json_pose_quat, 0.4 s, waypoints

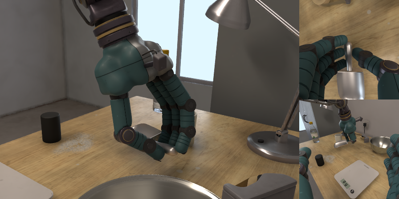R 670 -174 260, 65 76 -7, 76 -65 -3, 202, tips 0 -119 232, 37 116 235, 0 116 235, -37 116 235. L 1004 179 75, 38 16 -91, -36 -88 -30, 16, tips 0 21 231, 37 -16 233, 0 -23 235, -37 -17 233. Camera 1271 -297 340, -52 80 -29, 83 55 3
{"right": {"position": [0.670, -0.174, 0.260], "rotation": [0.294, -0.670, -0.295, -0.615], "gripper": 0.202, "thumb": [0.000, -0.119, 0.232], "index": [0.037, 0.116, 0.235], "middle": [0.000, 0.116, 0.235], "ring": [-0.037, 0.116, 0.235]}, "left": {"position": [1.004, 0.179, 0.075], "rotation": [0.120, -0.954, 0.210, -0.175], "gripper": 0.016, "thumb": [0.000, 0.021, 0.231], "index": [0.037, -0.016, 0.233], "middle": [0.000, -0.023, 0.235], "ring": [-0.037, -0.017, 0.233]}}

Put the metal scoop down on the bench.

{"right": {"rotation": [0.294, -0.669, -0.297, -0.615]}, "left": {"position": [1.005, 0.182, 0.038], "rotation": [0.133, -0.956, 0.211, -0.155], "gripper": 0.002, "thumb": [0.000, -0.002, 0.221], "index": [0.037, -0.008, 0.229], "middle": [0.000, -0.003, 0.227], "ring": [-0.037, -0.005, 0.228]}}
